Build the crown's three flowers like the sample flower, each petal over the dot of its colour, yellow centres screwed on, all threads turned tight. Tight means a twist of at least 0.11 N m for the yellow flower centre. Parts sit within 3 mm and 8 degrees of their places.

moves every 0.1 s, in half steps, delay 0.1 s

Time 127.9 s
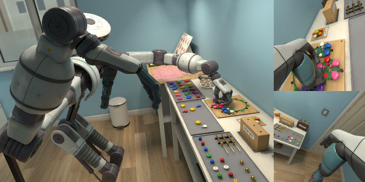C522 R486563386500600500599500485119t521486652i530630654m506630655e390594404 L616668566500600500441500581006t524461634i527426636m509445579e529607675

L500504500t500498499i500502499
Lt500501500i500499500
hold
Lt500502500i500498500
Li500498500m500500501
Lt500504500i499494500m500501506
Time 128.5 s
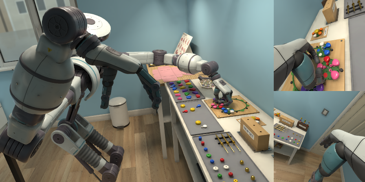C522 R486563386500600500599500485119t521486652i530630654m506630655e390594404 L616669566500600500441500581007t524462634i527425636m509445579e529607675

Lt500503500m500500507
Lt500501500m500500507
Lm500500507
Lm500501506
hold
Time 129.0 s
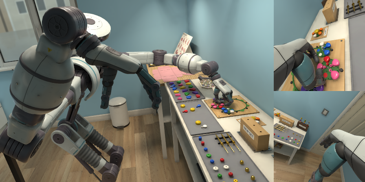C522 R486563386500600500599500485119t521486652i530630654m506630655e390594404 L616669566500600500441500581012t524465634i526419636m509445588e529607675

L500490500m500500502
L496478497t500501500i500499500
L487466483500508500500
L473464464500518500500
L455474440500532500500e514492472
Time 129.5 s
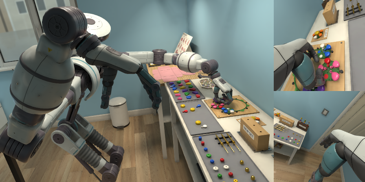C522 R486563386500600500599500485119t521486652i530630654m506630655e390594404 L615665565500600500443500582013t524465634i526418636m509446592e529605675

L440488423500542502500e516500462
L432496413500546502500e518508451
L429500408500548500500e518514442
L427500406500550500500e517516436
L425500407500552502500e518516428
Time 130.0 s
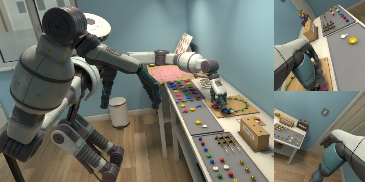C522 R486563386500600500599500485119t521486652i530630654m506630655e390594404 L600661545501600500476500597013t524466634i526418636m509446592e533606665

L427500408500550502500e518514422
L429502408500550502500e515514417
L432512413500546502500e513516415
L438522422500540502500
L455526442500530500500
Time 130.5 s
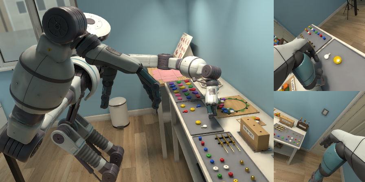C522 R486563386500600500599500485119t521486652i530630654m506630655e390594404 L581662521500600500522500598013t524466634i526418636m509446592e537610645

L469522461500522500500
L483514482
L495506495
L500500500500500500500
hold
